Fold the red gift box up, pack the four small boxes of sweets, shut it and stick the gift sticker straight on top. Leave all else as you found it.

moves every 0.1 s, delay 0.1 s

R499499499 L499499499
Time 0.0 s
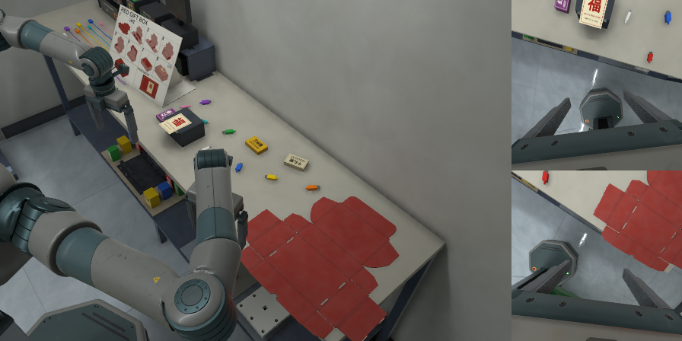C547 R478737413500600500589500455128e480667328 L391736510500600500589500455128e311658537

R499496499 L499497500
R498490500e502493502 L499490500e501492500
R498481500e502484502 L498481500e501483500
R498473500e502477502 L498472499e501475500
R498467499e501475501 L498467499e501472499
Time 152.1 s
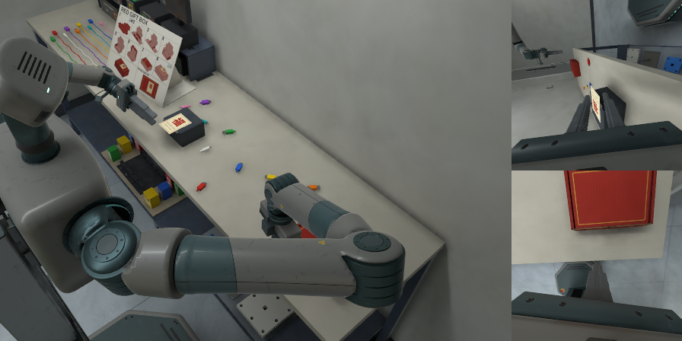C547 R524756411498600502547502412000e548655332 L408767564579529446476596517030e326699538

R579497485502505501500 L522502483498500497500
R578497485502504501500 L520500484
R578497486502504501500e498503491 L514500489
R579497486502504501500e500503499 L507498494500500500470
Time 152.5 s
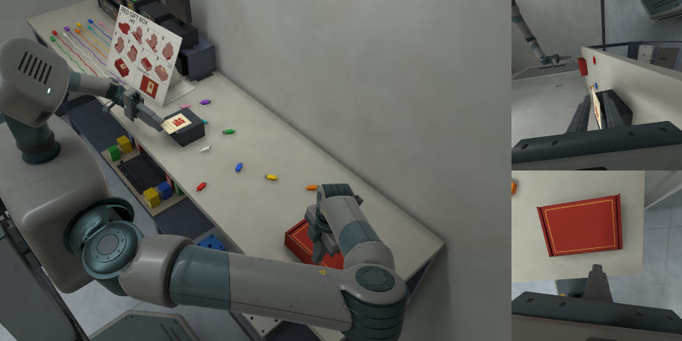C547 R548755407495600504542505410000e546656325 L415769559580524445480597513030e327701538

R579497486502505501500e502504506 L502497498
R575497486502504501500 L500496499
R564498488502504500500 L500496499
R549498491 L500495499
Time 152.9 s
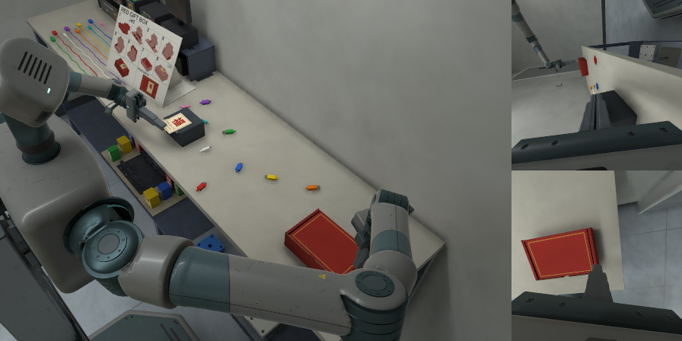C547 R575754402493600507537509408000e546658324 L417768558580523445481597513001e327700538

R529499495 L500488498
L500477496
R503499499 L504465488
L511458479
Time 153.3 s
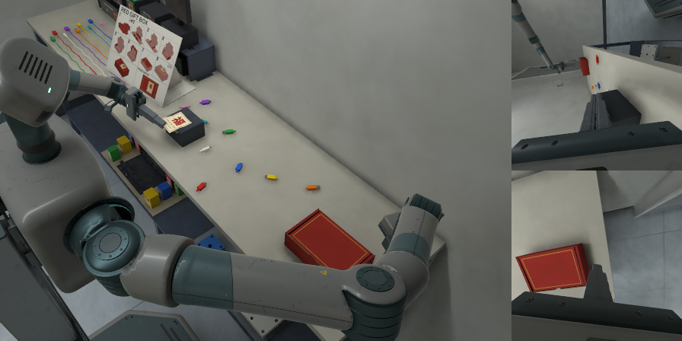C547 R588754400493599508535510407000e547660327 L417765558580524445480597513000e325698538

L526467465
L540480455
L550491448
L553495446
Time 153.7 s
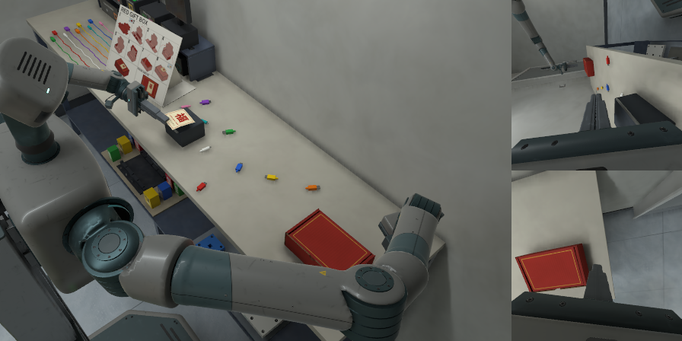C547 R588754400494599508535510407000e547660327 L424754548580524445480597514000e319690537

L554496445
L553496444e518512505
L553496444e524513507
L553496445
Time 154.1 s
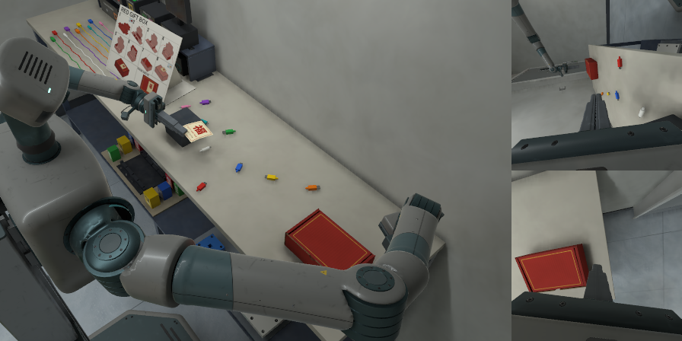C547 R589754400494599508535510407000e547660327 L443752529580524445480597513000e322693538

L554496445
L554496445
L553496445
L553496446
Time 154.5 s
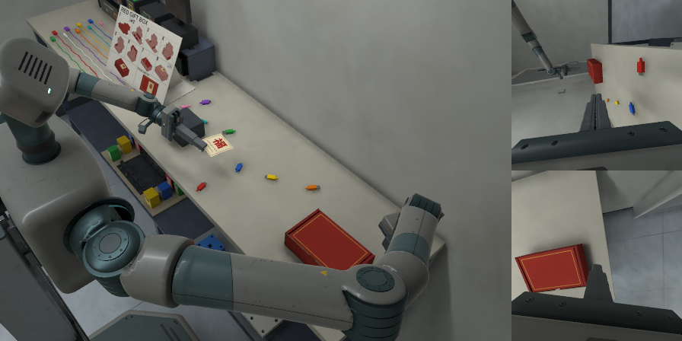C547 R589754400494599508535510407000e547660327 L465751508580524445480597513000e335700541

L552496446
L553496446
L553497446499500501500
L554498446498500501500
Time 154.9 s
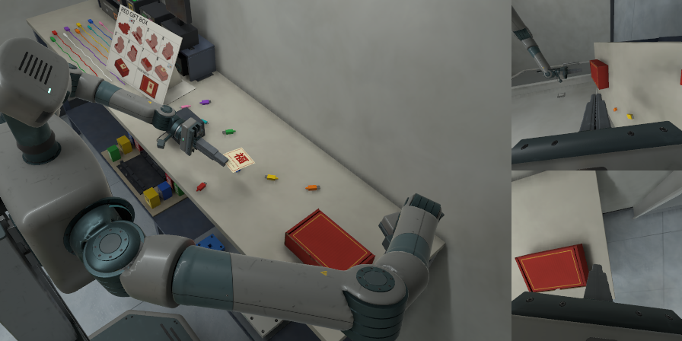C547 R589754400494599508535510407000e547660327 L484750489580524445480597513000e354706542

L554499447496499502500
L554500448495499502500
L554500448494499502500
L554501449494499502500
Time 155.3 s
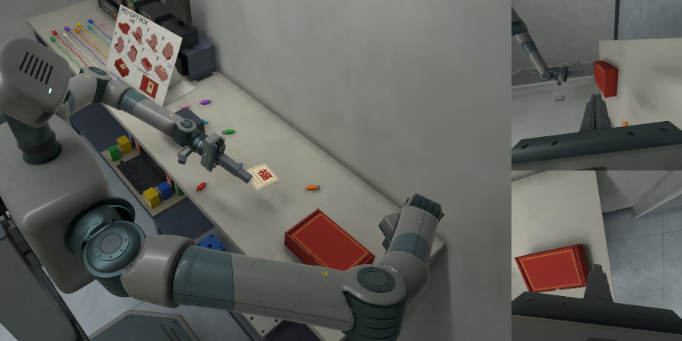C547 R589754400494599508535510407000e547660327 L501750473580523444479597509000e371710541

L554501449494499502500
L554501449494499503500
L554501449494499503500
L554501449494499503500
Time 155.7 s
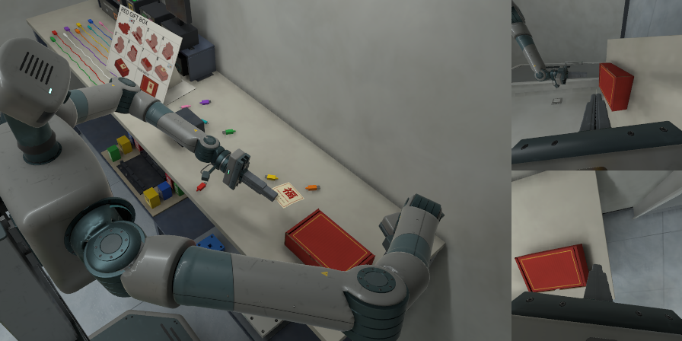C547 R589754400494599508535510407000e547660327 L520751456579520443476597502000e395715535

L554501449494499502500
L553501450494499502500
L550501453494499502500
L544502458495499502500
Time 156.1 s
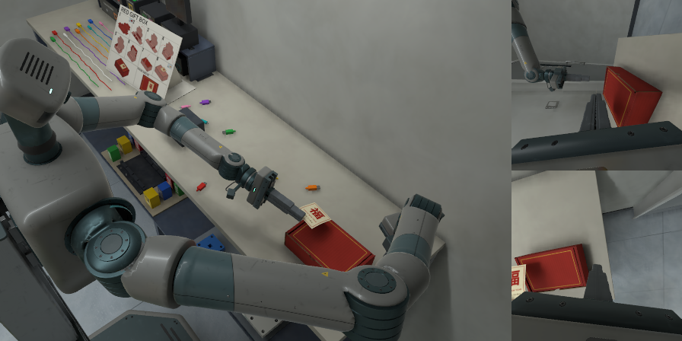C547 R589754400494599508535510407000e547660327 L540752438579518441473596494000e416720522

L531510471496499501500
L516516484
L505515495
L500507500
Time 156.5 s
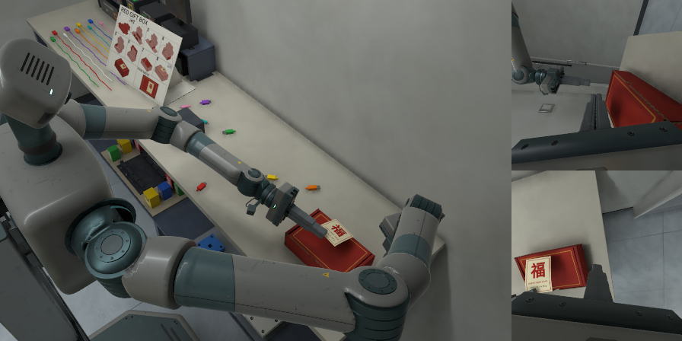C547 R589754400494599508535510407000e547659327 L553755426579517441471595489000e428725509

hold
hold
hold
hold
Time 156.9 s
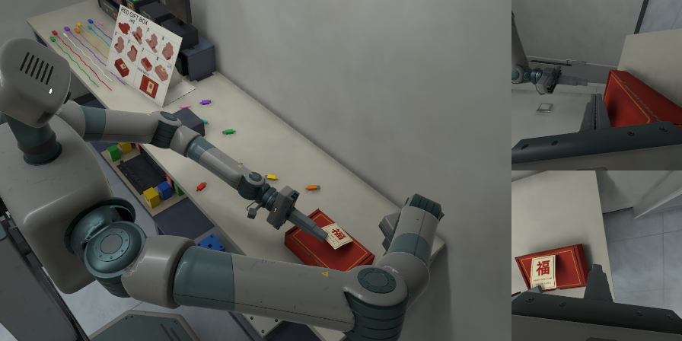C547 R589754400494599508535510407000e547659327 L553757426579517441472595489000e428727507

L498499500
L497498501
R498498501
hold
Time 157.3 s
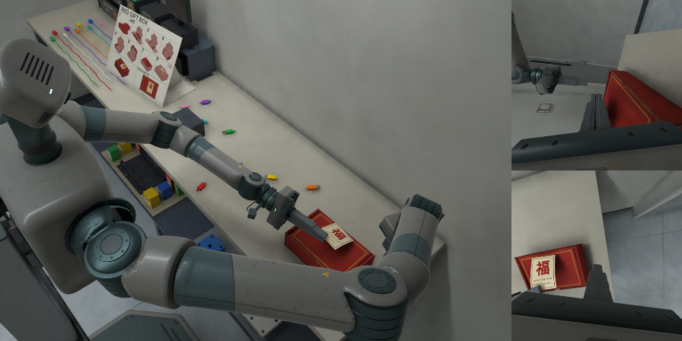C547 R589754400494599508535510407000e547659327 L553757426579517441472595489000e428727507

L498499501
hold
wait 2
R493499510500497500500
R486501521501494500500 L498499500
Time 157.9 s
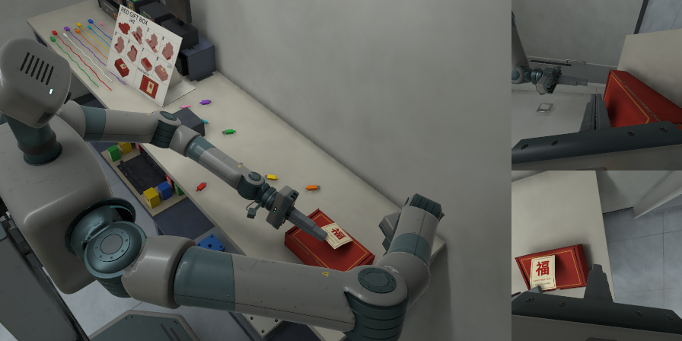C547 R589754400494599508536510407000e547659328 L553757426579517441472595489000e427727508

R478502536501490500500 L496504500
R472503547501486499500e506499535 L493509500500500501500
R468503554501484499500 L492513499
R465504557501483498500 L493512498
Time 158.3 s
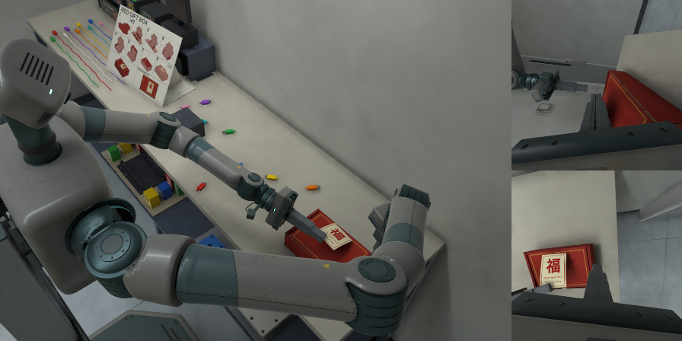C547 R583755410493599508545511411000e548660334 L552759426579517441471595489000e427728508

R465507556501484499500 L494511497
R466512553501485499500 L495509496
R470520542501490500500e501511539 L496507497
R477526530e500513531 L497505498
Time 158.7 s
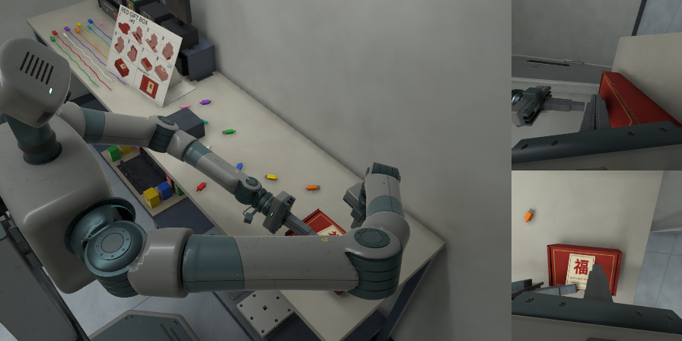C547 R571758429493599507561510422000e550660349 L550763425579517441471595489000e425731506

R486528516
R492527507
R496521502
R498514500 L499499500500501500514
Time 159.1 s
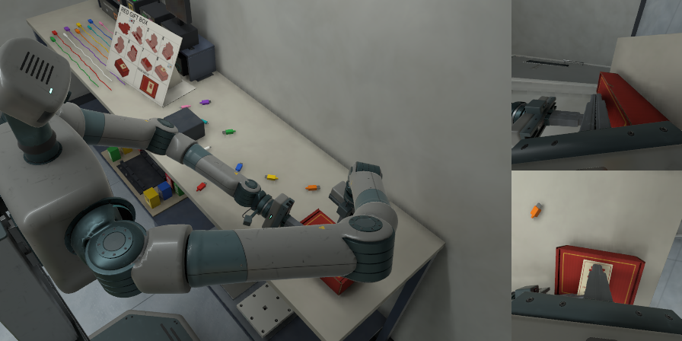C547 R566767437492599507565511425000e550665357 L550765425579517441471595489000e424732505

R499507500
R499505500
L498499500
hold
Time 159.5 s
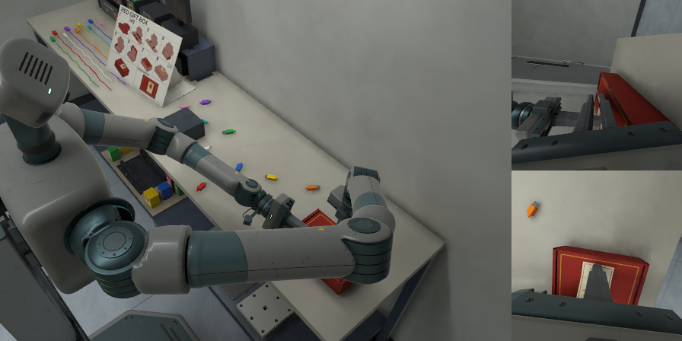C547 R565770438492599508565511425000e550667358 L550765425579517441471595489014e425732505

hold
R499504500500500500500 L498499500
L489499496
L479500491502500499500
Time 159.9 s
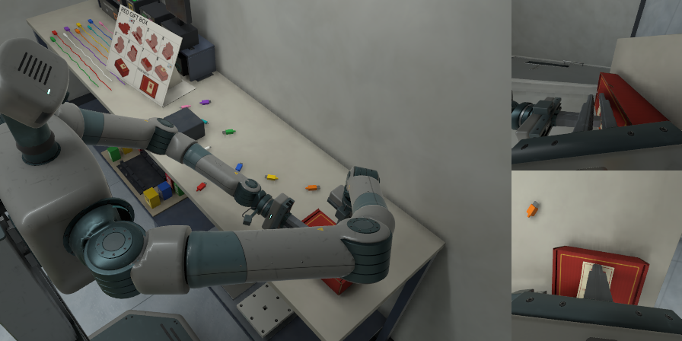C547 R565770438493599508565511425000e550667358 L549765425579517441471595489014e425732505

L474505484509500499500
L475509480517501499500
L482514479523501500500
R498504499 L491518484523502500486
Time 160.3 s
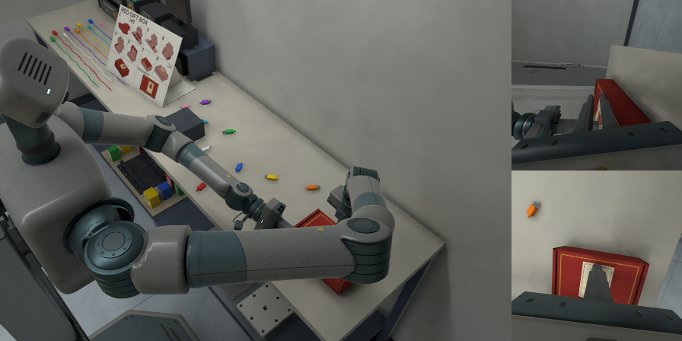C547 R565770438493599508565511424000e550667358 L542766420579522442471596498014e423730508

R492505494 L499523489516502501500
R486505489 L509522497
R479505483 L509513502
R475505480 L504506503501500500500
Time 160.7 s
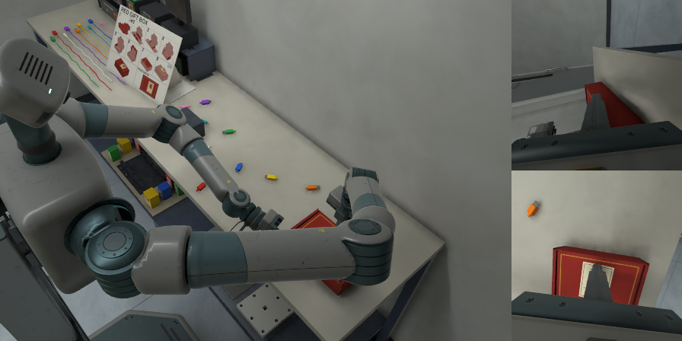C547 R565770437493599509565511425000e550666356 L542773416578533447472594518000e432721508

R473506478
R475506479
R476506479e500499487
R476506478e499498487
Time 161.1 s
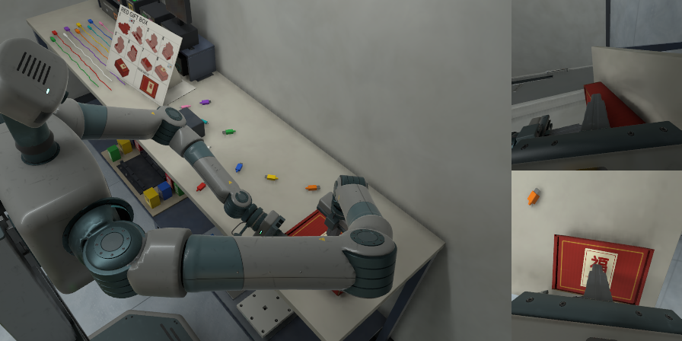C547 R557770431494599509565511425000e550665349 L542773416578533446473594519000e432722507

R475506478
R477505479
R482501485
R491494491
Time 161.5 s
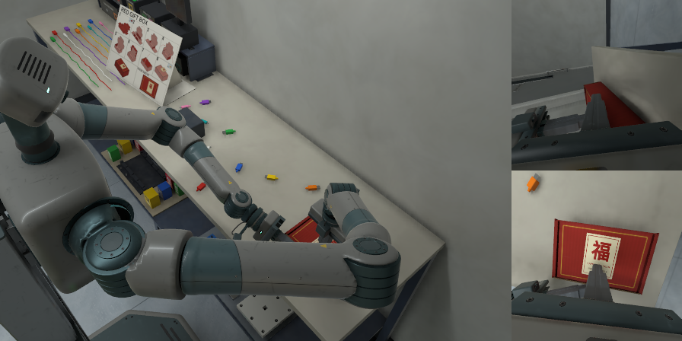C547 R550771425495599510565511425000e550664343 L542773416578533446473595519000e432723507

R499481493499501502500
R508467492500502500500 L500504503
R520463481501504498500 L489500503
R532465470502506497540e493484463 L476495506
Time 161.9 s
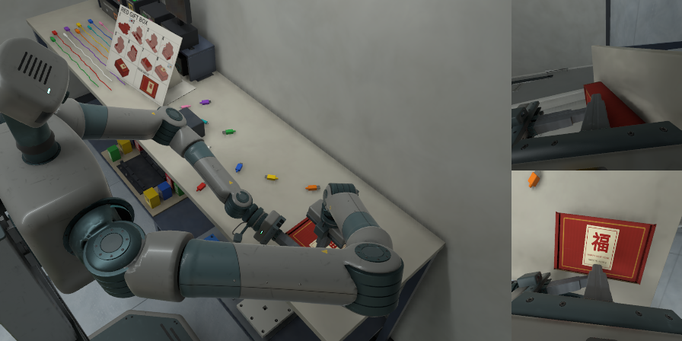C547 R550766422494599509564511424000e549661340 L543773416578533447473594519000e432722507

R539468462503507496540 L460487516
R541468460504508496540 L451477527
R540469460503508495520 L448471538
R539471463503508495500 L449469544500500500540
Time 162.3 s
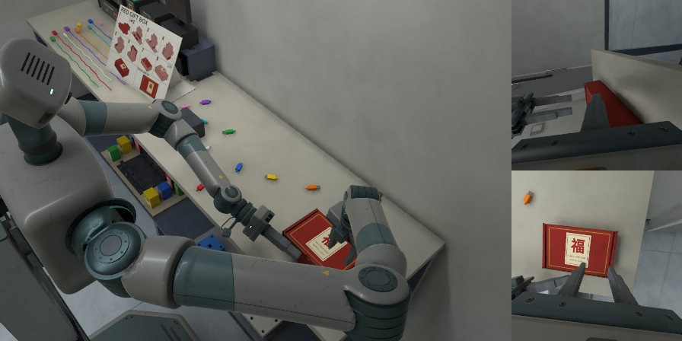C547 R565753409499599514558512419060e545656320 L530769422578534448472594519000e422717520

R533477469502507496500 L451470546500501500540
R526482476502505497500 L454471545500501500540
R515489486 L461474538499501500522
L469480529
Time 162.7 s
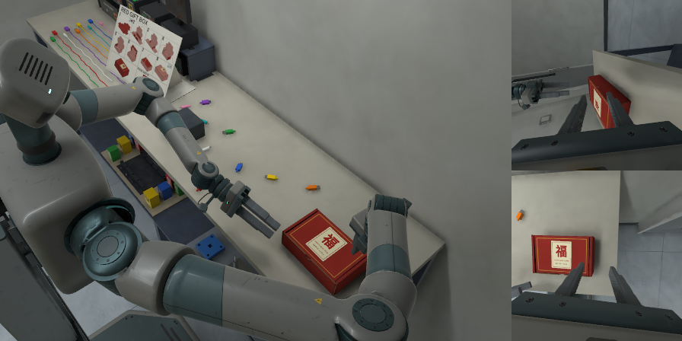C547 R576746399504599517552512415060e542656311 L514759438578535448471594520059e406707534

L481487517
L491494508500500500500
hold
hold
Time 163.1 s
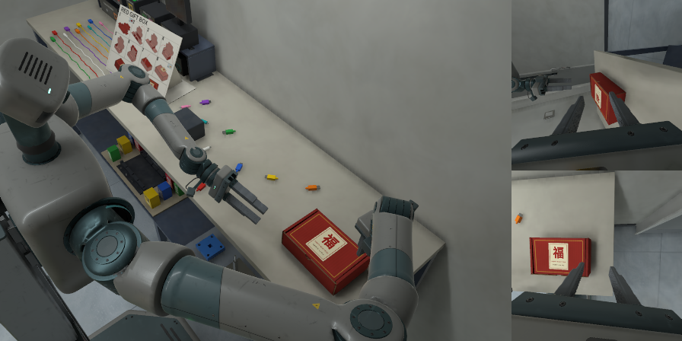C547 R577745398505598517552512415060e541656310 L508755443578534447471594519060e400704538

L498499499
hold
hold
hold
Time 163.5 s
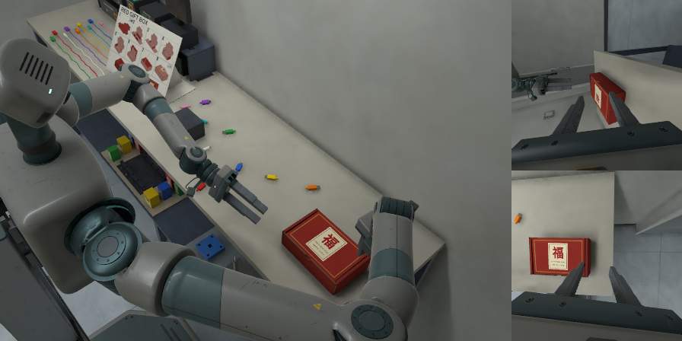C547 R577745398505599517552512415060e541656310 L508755443578535447471594519060e400704538

L499499500
hold
hold
hold
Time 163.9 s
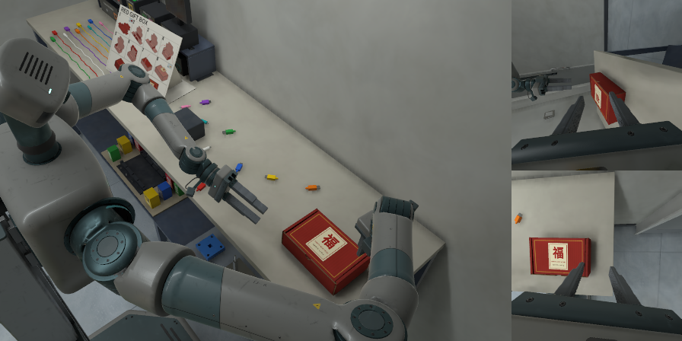C547 R577745398505599517552512415060e541656311 L508755443578534447471594519060e400704538

R498499500
hold
hold
hold
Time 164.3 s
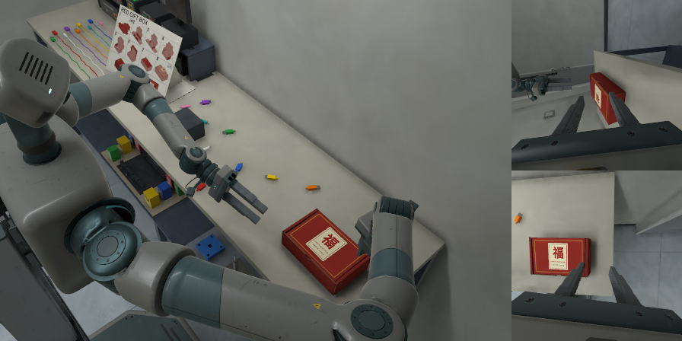C547 R577745398505599517552512415060e541656311 L508755443578534447471594519060e400704538

done
